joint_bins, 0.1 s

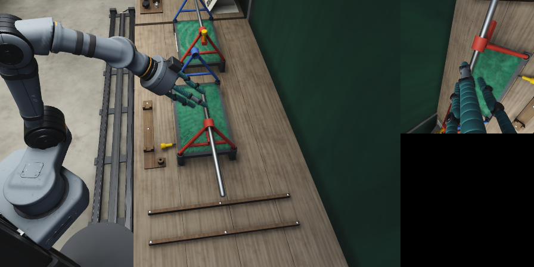R joints -30 67 2 118 -27 21 57, 543 -232 269, 47 -51 -72, -88 -26 -39, 48. Torso joints 704. Base. Camera 7 -566 944, 51 31 -81, 53 -85 1

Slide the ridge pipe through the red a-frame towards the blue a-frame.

133 126 129 132 136 121 122 90 128 128 128 128
